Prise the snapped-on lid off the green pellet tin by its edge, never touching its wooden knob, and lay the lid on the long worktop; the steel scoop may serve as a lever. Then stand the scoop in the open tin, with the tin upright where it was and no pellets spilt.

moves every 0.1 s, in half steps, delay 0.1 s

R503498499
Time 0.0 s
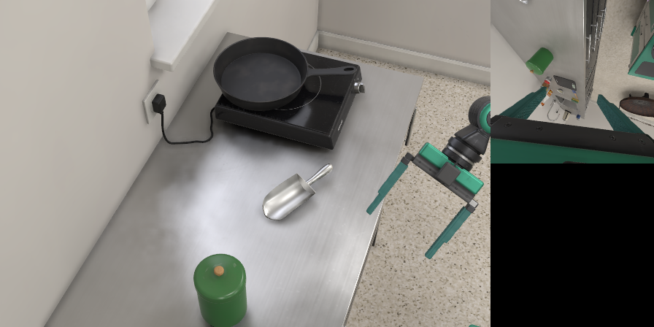C551 R564779432440563450578530445128e706764449

R496498498505498503500
R484498497513496506500
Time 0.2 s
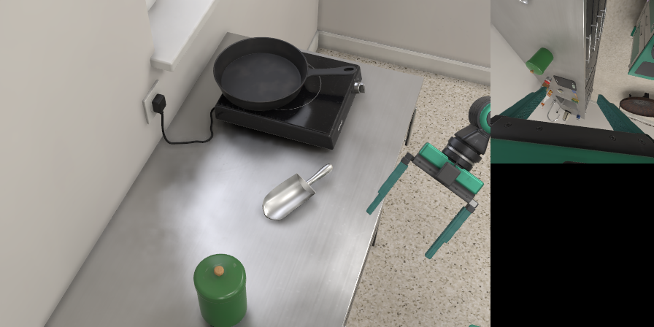C551 R563779432440563450578531446128e706763449

R466498493524492511500
R444498492536486517500
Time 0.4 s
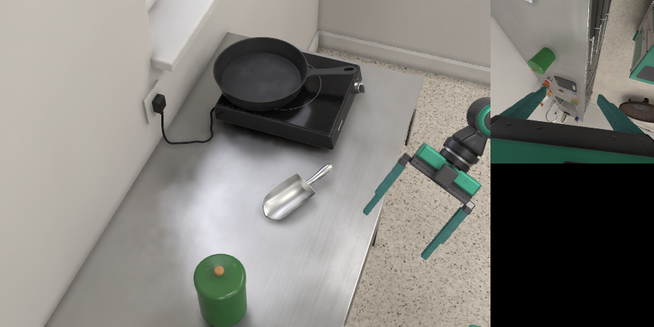C551 R560779431439564454578538451128e704759446

R429500492545482521500
R424502494552480522500
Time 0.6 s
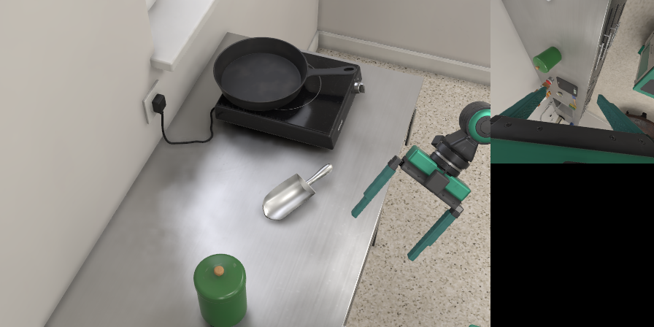C551 R552779430437567461578552464128e699751442

R426502493553478520500
R426504493553476518500
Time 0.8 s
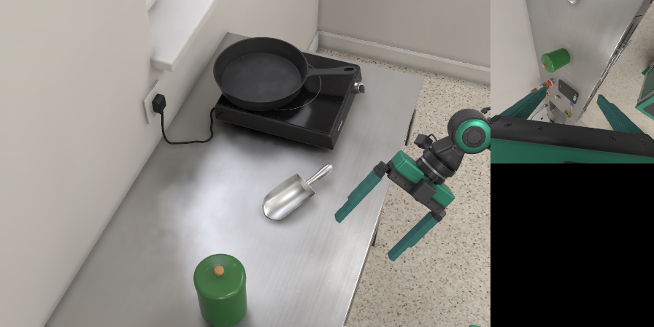C551 R543780430435569469576563482128e693743436

R426506493555476519500
R428510493556474517500
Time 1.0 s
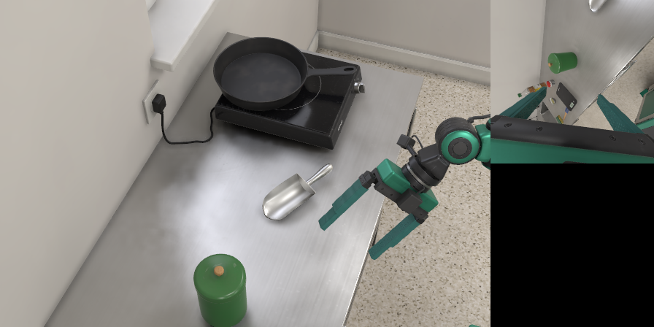C551 R535781429433571477572569503128e687736430

R433510493553474513500
R431512492555474510500e407444457
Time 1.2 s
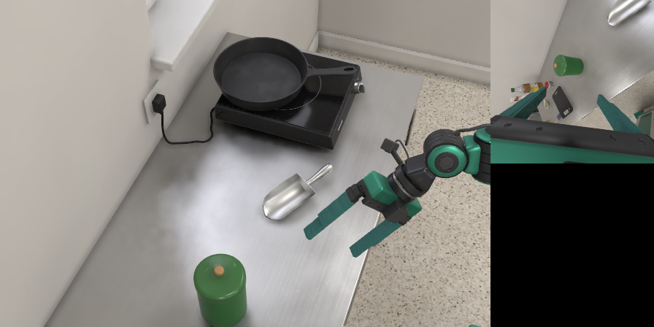C551 R527782428432571484567570524128e681731424

R435514492555474510500
R436516490556472508500
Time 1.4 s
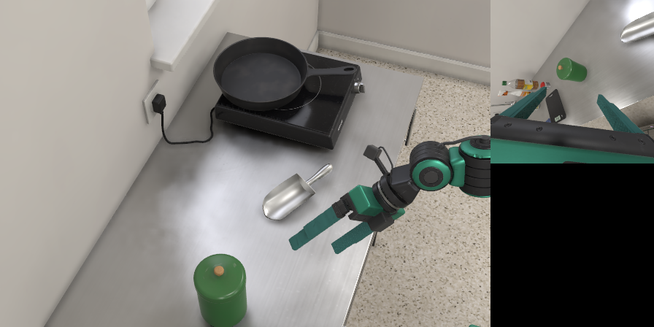C551 R520784427431571492561565545128e674727420

R440516492554472507500
R441518490553472505500
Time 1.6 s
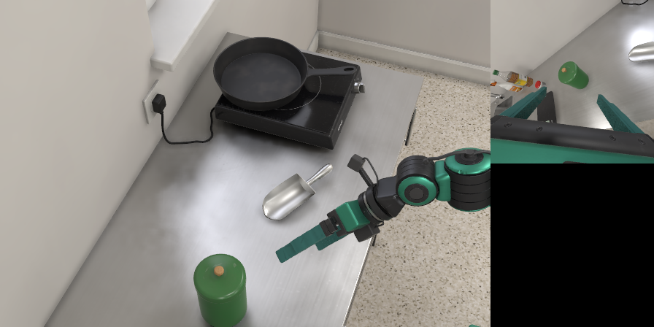C551 R513786427429571499554555564128e668723415

R443520489554472503500
R443522489555472501500
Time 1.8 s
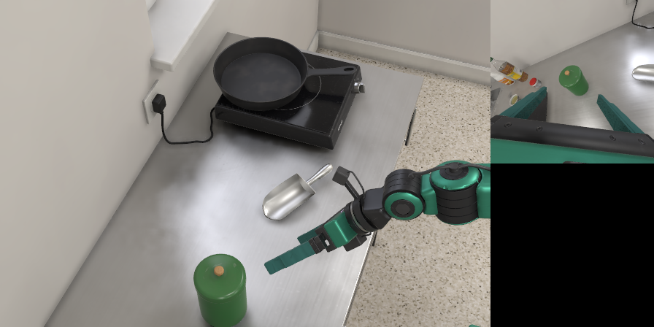C551 R506788426428570505546541579128e661720411

R445524490553470500500
R445528490551472499500
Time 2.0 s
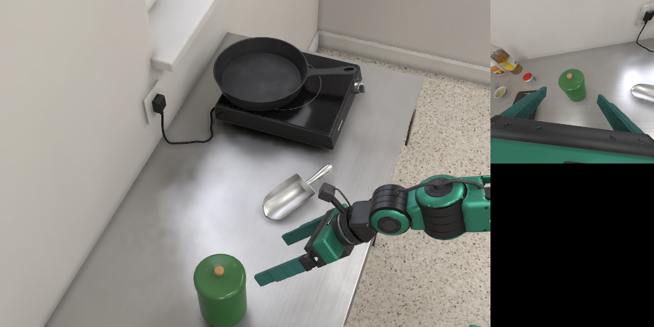C551 R500791425428568511536524590128e654718407

R449528492542476500500
R452530495531484499500
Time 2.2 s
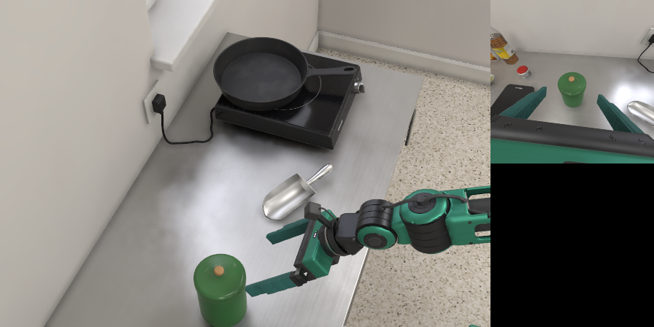C551 R494795424427566515527508596128e647716403

R462526500518492499500
R474522499
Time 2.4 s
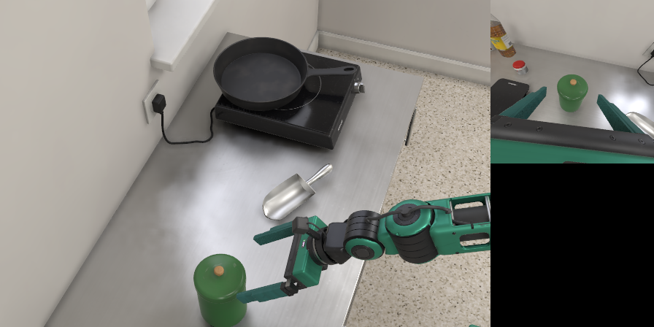C551 R489798424427566517523500597128e640716400

R488510501
hold
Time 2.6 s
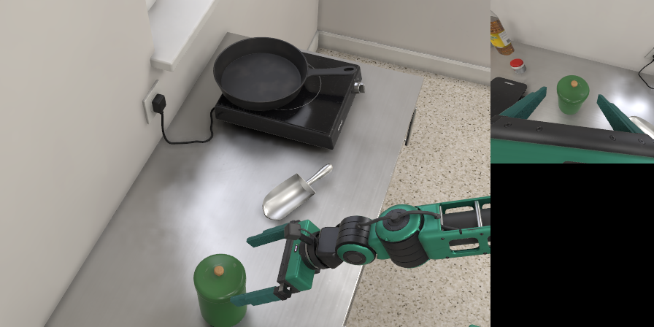C551 R487800424426565518523500597128e638715399

hold
hold
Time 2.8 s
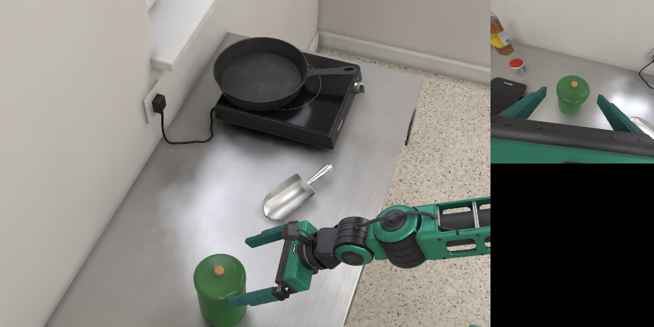C551 R487800425426565518523500597128e638715399

hold
hold
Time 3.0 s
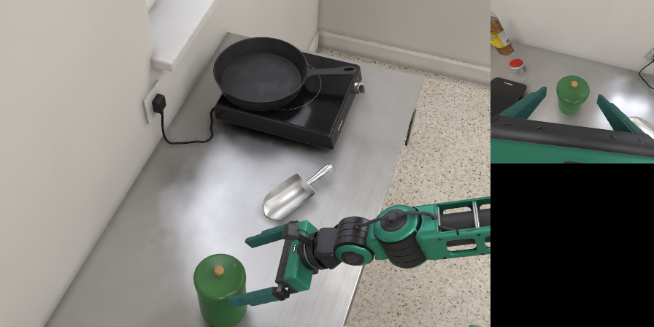C551 R487800425426565518523500597128e638715399

R504494495
hold
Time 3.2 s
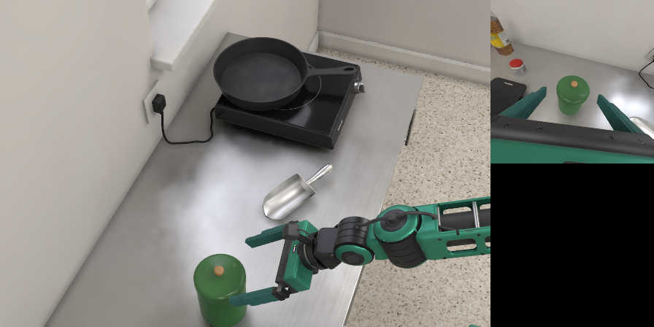C551 R487799424426565518523500597128e638715399

hold
R503498497
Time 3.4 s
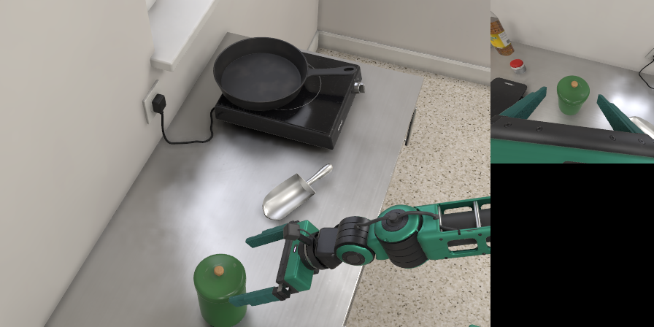C551 R487799424426565518523500597128e638715399

hold
hold
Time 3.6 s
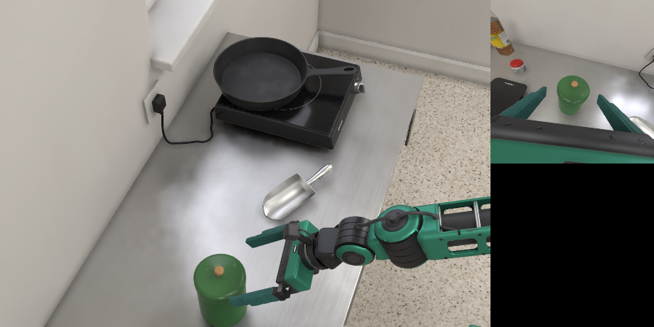C551 R487799424426565518523500597128e638715399

R498502499
R490510502
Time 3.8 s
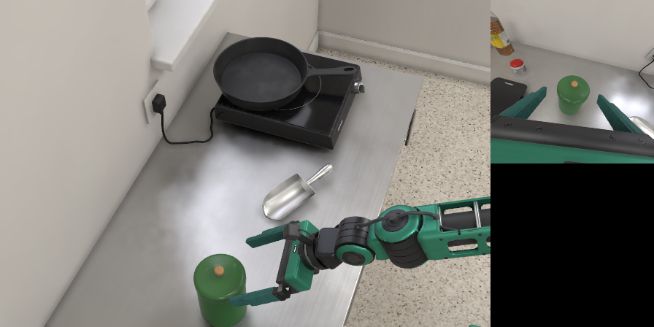C551 R487800424426565518523500597128e638715399

R479520508
R469528510
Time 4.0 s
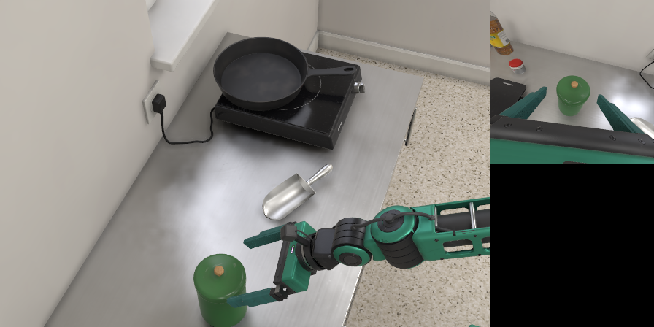C551 R484802425426565518523500597128e634715397

R465534508
R465532510
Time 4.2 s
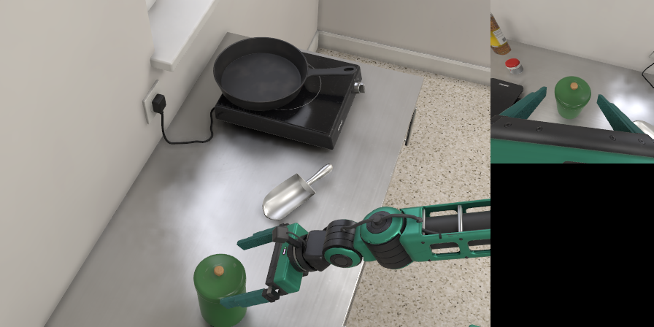C551 R480806426427566518523500597128e627715394

R468528507502498501500
R474522504
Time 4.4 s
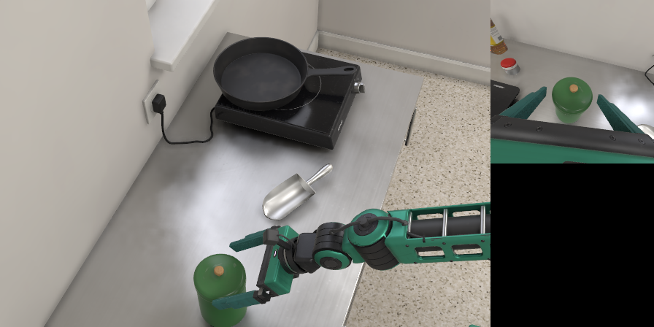C551 R476809427426565517523500597128e621716391

R485514504
R493506501
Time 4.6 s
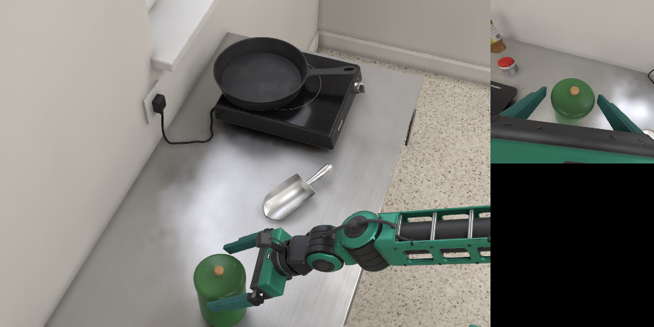C551 R474812428426565517523499597128e618716390

hold
R501496498
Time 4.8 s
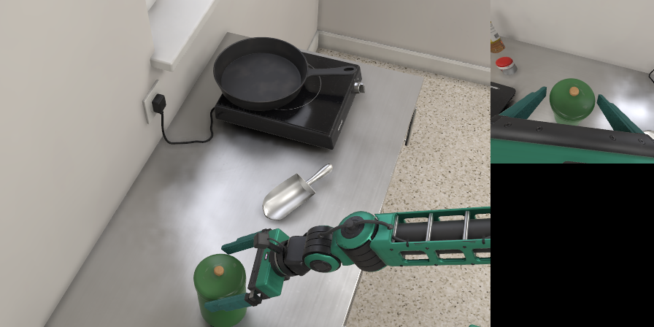C551 R474812428426565517523500597128e617716390

R503496499500500500471
hold
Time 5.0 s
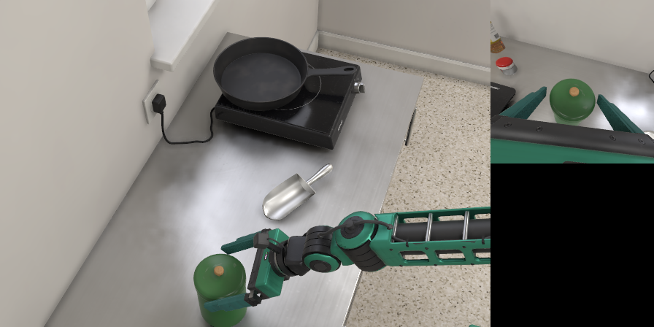C551 R474812428426565517523500597128e617716390

hold
hold
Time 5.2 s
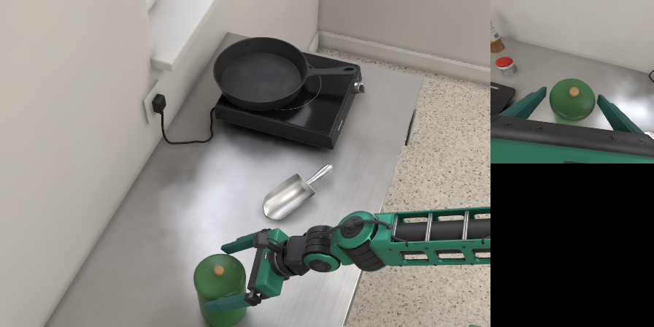C551 R474812428426565517523500597128e617716390

hold
hold
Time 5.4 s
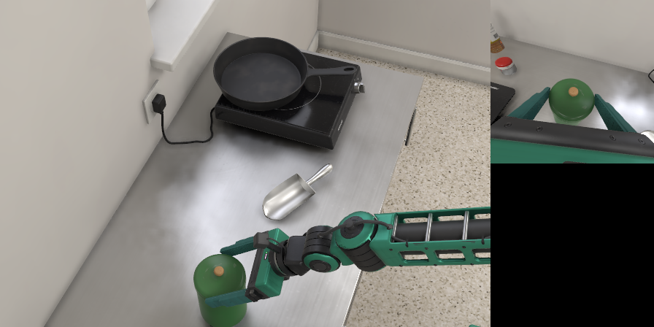C551 R474812428426565517523500597110e617716390

hold
hold
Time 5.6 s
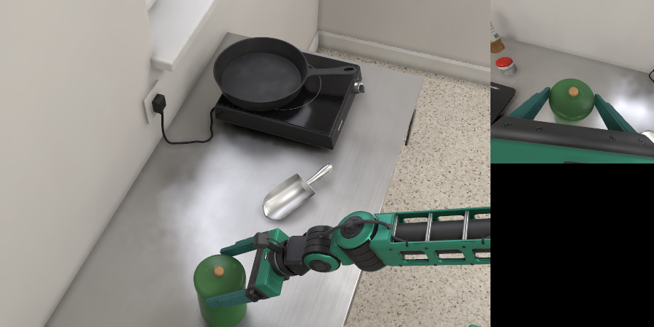C551 R474812428426565517523500597110e617716390

R502494496497500503500
R502492496492500503500
